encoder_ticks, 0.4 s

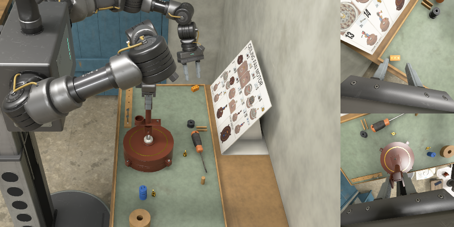R joints 116 3 -103 115 -68 19 23, 405 -17 280, -1 0 -100, 0 -100 0, 31. L joints 70 48 -82 64 -64 13 36, 605 386 78, 15 -42 -90, -94 -35 1, 46. Torso joints 811. Base. Camera 405 -1148 1294, 5 73 -69, 100 -4 4
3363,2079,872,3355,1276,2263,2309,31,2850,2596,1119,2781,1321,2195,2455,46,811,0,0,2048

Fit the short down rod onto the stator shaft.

3360,2080,871,3352,1276,2262,2305,0,2850,2595,1119,2779,1321,2195,2454,46,811,0,0,2048
